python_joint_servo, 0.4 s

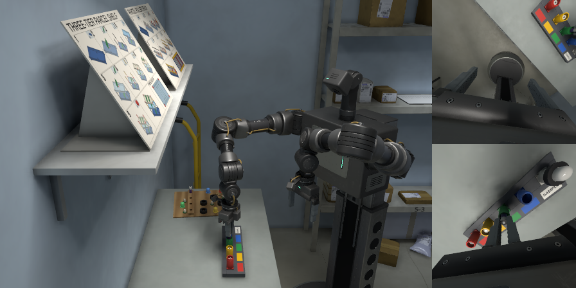R joints 93 14 -116 90 -65 3 46, 533 -131 99, 0 0 -100, -86 -50 0, 13. L joints 119 17 -103 134 -68 17 -153, 369 117 286, 0 0 -100, 0 -100 0, 110. Torso joints 747. Base. Camera 1267 1041 1060, -46 -80 -37, -87 50 -1
right.servo_j([1.628, 0.246, -2.016, 1.577, -1.140, 0.055, 0.801])
right.gripper.move(0.013)
left.servo_j([2.073, 0.301, -1.801, 2.346, -1.180, 0.289, -2.664])
left.gripper.move(0.110)
torso.move(0.747)
base.move(0.000, 0.000, 0.000)

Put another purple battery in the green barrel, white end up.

right.servo_j([1.600, 0.242, -2.025, 1.559, -1.123, 0.033, 0.790])
right.gripper.move(0.010)
left.servo_j([2.072, 0.301, -1.801, 2.345, -1.180, 0.289, -2.666])
